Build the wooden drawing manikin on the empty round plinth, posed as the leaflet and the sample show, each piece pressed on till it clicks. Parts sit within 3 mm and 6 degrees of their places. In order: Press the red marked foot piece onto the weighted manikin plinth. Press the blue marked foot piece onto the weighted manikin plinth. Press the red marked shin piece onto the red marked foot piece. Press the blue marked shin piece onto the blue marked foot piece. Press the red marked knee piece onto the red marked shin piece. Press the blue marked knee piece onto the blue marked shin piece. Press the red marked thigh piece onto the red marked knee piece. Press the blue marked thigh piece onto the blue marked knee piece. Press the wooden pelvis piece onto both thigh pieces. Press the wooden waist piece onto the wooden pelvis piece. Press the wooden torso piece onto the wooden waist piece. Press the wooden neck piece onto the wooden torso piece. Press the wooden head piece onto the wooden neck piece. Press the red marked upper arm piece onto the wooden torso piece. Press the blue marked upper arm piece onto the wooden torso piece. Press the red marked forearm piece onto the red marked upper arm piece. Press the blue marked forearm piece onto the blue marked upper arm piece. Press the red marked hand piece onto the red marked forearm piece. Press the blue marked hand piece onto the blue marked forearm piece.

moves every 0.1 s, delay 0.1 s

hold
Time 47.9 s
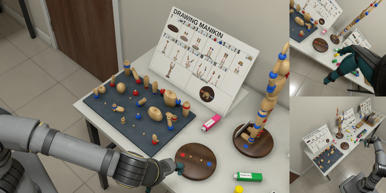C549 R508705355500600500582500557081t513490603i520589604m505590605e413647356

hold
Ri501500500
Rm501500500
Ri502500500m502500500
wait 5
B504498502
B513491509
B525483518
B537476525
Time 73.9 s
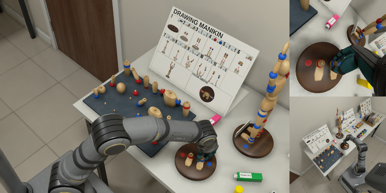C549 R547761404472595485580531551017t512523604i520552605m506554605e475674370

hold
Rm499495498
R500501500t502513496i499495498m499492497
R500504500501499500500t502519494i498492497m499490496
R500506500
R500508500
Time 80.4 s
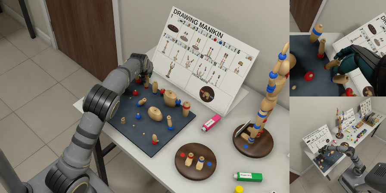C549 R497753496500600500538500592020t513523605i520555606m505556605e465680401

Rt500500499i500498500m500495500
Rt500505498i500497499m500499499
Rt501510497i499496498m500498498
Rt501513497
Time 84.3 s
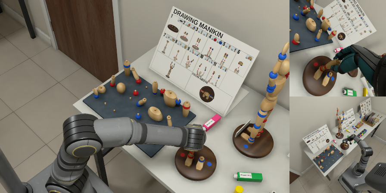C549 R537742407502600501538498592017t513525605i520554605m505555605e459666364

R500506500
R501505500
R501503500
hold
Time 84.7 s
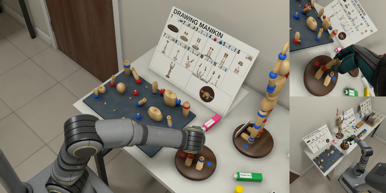C549 R537744407502600501538498592017t513525605i520554605m505555605e460666364

hold
hold
R500500500t501505499i500497499m500497499
R500501500t500501500i500499500m500499500
Rt500499500i500501500m500501500
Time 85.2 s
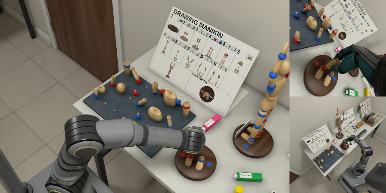C549 R537744407502600501538498592018t513524605i520554605m505555605e460666364

R500499500t500499500i500502500m500502500
R500497500t500501500i499500500m500501500
R500496500t500500499i500501500
R501495500t500499500i500501500m500502500
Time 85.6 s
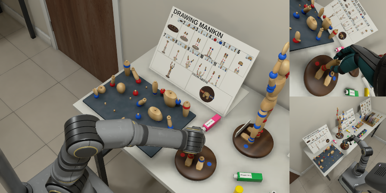C549 R536744407502600501538498592021t513523605i520556605m505557605e459666364

R501494500t500498500
R501494500500500501500t500499500m500500499
R500494500m500498500
R500495500t500501500m500499500
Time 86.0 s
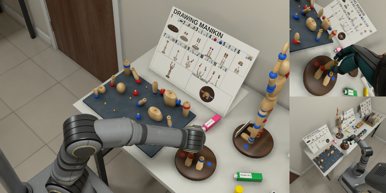C549 R537742407501600501538499592023t513522605i520557605m505558605e459666364

R500495500t500505499i500498500m500499500
R500495500t500501500i500499500
R501494500499500501500
R501495500t500503499i500498499m500498499
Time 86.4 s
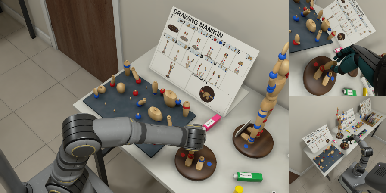C549 R536740407501600501538499592019t513524604i520556605m505557605e458665364

R501496501t500503500i500496500m500497500
Rt500504500i500496500m500496500
Ri500496501m500497501
R500501500t500503500i500495500m500496500
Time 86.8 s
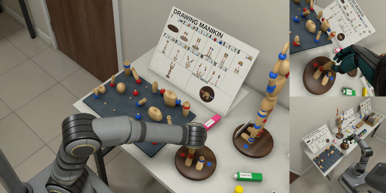C549 R537739407500600500538500592013t513527604i520552605m505554605e458665364

R500503500t500503500i500495500m500496500
R500505500t500503500m500495500
R500506500t500501500m500499500
R500508500t500505499i499497499m500499500
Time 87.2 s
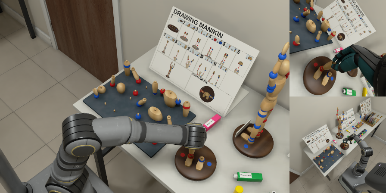C549 R537740407500600500538500592006t513530604i520547605m505548604e458665364

R500510500t501509497i499495498m500498499
R500511500t501510496
R500512500t501510497m500497500
R501500500
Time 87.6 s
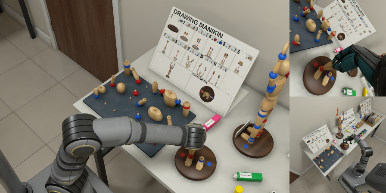C549 R536740407501600500538499592002t512532603i520546605m505547603e459665364

hold
hold
Ri499495498
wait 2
Rt500504499i499497500
Rt499500500i499500500m500501500
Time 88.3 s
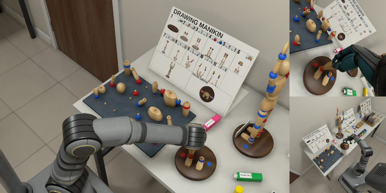C549 R536740407500600500538500592002t512532604i520547605m505547603e458666364

Rt500499500i500501500
R500501500t500498500i500502500m500502500
Rt500498500i500503500m500503500
Rt500497500i500504500m500504500
Rt500489500i501512500m500511501
Rt500484500i501517500m500517502
Rt500488500i500512500m500518502
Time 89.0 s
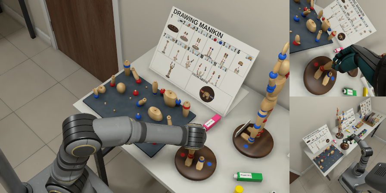C549 R536740407500600500538500592015t512526604i520554605m505553603e458665364

Rt500494500i499505500m500508501
Rm500499500
Ri500499500
R499495503t500499500i500501500m500498500
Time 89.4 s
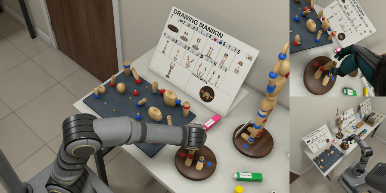C549 R536740407500600500538500592034t512517604i520562605m505564605e458665364

R497487509i500501500
R492482522
R486483538
R481488551
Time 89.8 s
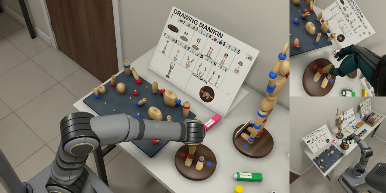C549 R535736412500600500538500592034t512516604i520563605m505563605e456665366

R479494558
R478499560
R477502561
R477502561
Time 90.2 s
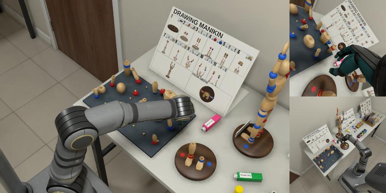C549 R527734433500600500538500592035t512516604i520563605m505563605e455665370

R477502561
R477502561
R477502561
R477502561
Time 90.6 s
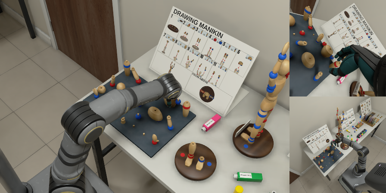C549 R517735458500600499538501592035t512516604i520563605m505563605e460667376

R477503561
R478508559
R479514555
R483519544
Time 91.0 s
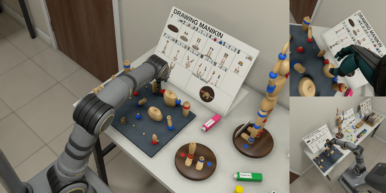C549 R510737477500600500538500592035t512516604i520563605m505563605e465672388

R489522528
R496519513
R499511504
hold
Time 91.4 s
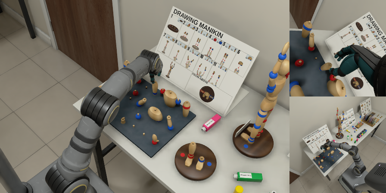C549 R506744488500600500538500592035t512516604i520563605m505563605e466676394

hold
hold
hold
R501509499
R502518499500500501500t500502500i500498500m500498500
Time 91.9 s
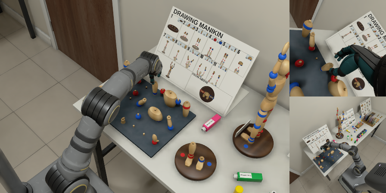C549 R506745488500600500538500592035t512516604i520563605m505563605e466676395

R502523499i500499500m500499500
R501520499t501507500i500497500m500497500
R500513499t500499500i500500501m500501500
Rt500503500i500498500m500498500
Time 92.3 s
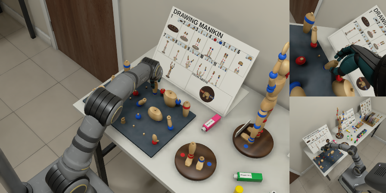C549 R506753487499600500538500592030t513519604i520562606m505561605e468678396

Rt500498500i500499500m500501500
Rt500501500i500496499m500498500
Rt500503501i500495500m500496501
Ri500495500m500496500
Rt500504500i500496500m500495500
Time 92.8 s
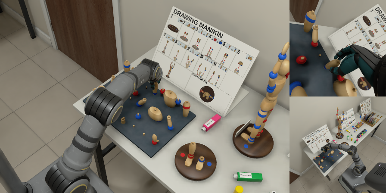C549 R506753487499600500538500592025t513520604i520557605m505558605e468678396

Rt500505500i500495500m500495500
Rt500505500i500495500m500495500
Rt500500499i500501500m500497500
Rt500505498i500499499m500499499
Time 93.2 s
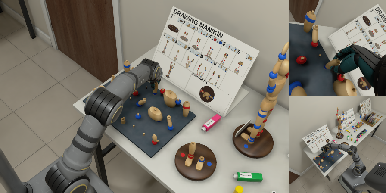C549 R506753487499600500538500592019t513522605i520554606m505554606e468678396

Rt501509497i499497498m500498498
Ri499496499
R501498500i499496499m500496498
R501489500m500496499
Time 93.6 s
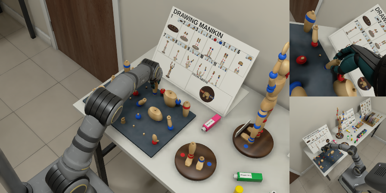C549 R506753487499600500538500592018t513524604i520554605m505554605e468678396

R501477498
R503462493
R507453487t501508498i499495499
R513453475
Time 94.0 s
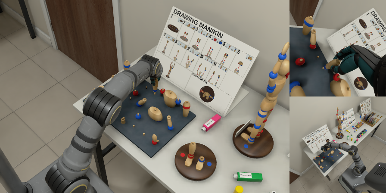C549 R507744486499600500538500592018t513524604i520554605m505554605e466674392

R518459464t501509498
R523469453
R526478448
R527486445
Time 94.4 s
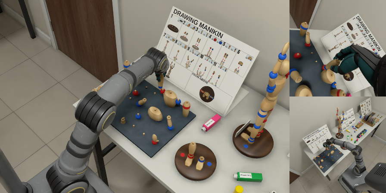C549 R515729470500600500538500592018t513524604i520554605m505554605e463669382

R527489445
R527490444
R527490444
R528491444
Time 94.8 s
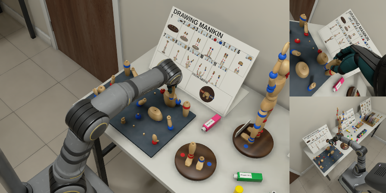C549 R523725452500600501538500592018t513524604i520554605m505554605e459666374

R528491445
R527491445
R527491445
R527493444
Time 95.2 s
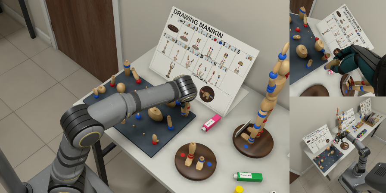C549 R533722432499600501538500592018t513524604i520554605m505554605e458665369

R528498445
R526510448
R523523453
R518537464e516506486
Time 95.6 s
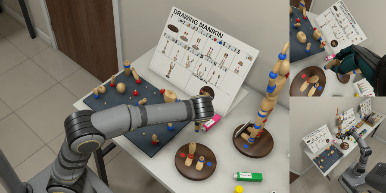C549 R543724410499600500538500592018t513524604i520554605m505554605e462667365

R512544476
R506542488
R502532495
R501518499499500499500
